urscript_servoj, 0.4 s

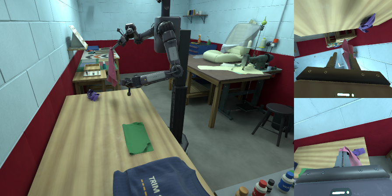R joints 58 41 -53 130 -67 -48 133, 500 -13 1255, 72 42 -55, 35 -91 -24, 2. L joints -17 22 5 96 -60 7 165, 424 130 981, 48 -82 -30, 87 40 30, 38. Torso joints 911. Base. Camera 267 1471 1463, -4 -91 -42, -100 4 0
servoj([1.0165, 0.7115, -0.9242, 2.2662, -1.1718, -0.8409, 2.3295]) # right
rq_move(251) # right
servoj([-0.3000, 0.3848, 0.0909, 1.6819, -1.0507, 0.1208, 2.8733]) # left
rq_move(167) # left
set_torso([0.911])
set_base([0.000, 0.000, 0.0000])

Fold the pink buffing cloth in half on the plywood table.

servoj([1.0197, 0.7107, -0.9218, 2.2672, -1.1781, -0.8385, 2.3362]) # right
servoj([-0.3112, 0.2759, 0.1218, 1.6909, -1.0518, 0.0630, 3.0044]) # left
set_torso([0.910])
set_base([0.000, 0.000, -0.0001])
